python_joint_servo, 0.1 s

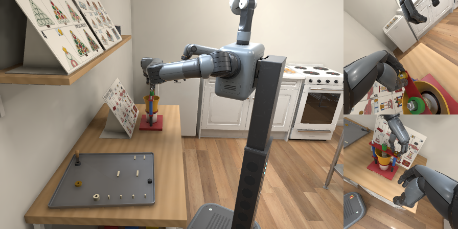R joints 24 72 -20 116 88 -73 13, 515 -255 272, -32 13 -94, 83 51 -21, 40, tips 17 18 124, 26 75 125, 6 75 124, -15 75 121. L joints 71 31 -69 81 78 -50 -3, 636 -75 226, 0 0 -100, -43 90 0, 19, tips 18 -27 123, 25 -64 125, 6 -61 124, -14 -43 56. Torso joints 840. Base. Camera -257 1271 739, 44 -81 -40, -87 -49 3
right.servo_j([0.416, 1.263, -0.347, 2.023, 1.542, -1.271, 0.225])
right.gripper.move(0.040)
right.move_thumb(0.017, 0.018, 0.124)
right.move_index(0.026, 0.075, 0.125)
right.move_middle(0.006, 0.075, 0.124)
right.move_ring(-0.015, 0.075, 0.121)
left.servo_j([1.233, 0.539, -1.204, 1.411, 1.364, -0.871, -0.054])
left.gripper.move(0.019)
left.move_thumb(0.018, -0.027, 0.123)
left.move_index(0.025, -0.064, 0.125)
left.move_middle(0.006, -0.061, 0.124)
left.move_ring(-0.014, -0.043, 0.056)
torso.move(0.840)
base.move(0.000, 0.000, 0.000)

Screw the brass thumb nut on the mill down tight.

right.servo_j([0.409, 1.268, -0.341, 2.030, 1.544, -1.268, 0.227])
right.move_middle(0.006, 0.074, 0.124)
right.move_ring(-0.015, 0.076, 0.121)
left.servo_j([1.238, 0.514, -1.163, 1.350, 1.504, -0.922, -0.307])
left.gripper.move(0.005)
left.move_thumb(0.019, -0.057, 0.112)
left.move_index(0.023, -0.045, 0.118)
left.move_middle(0.006, -0.048, 0.118)
base.move(0.000, 0.000, 0.001)
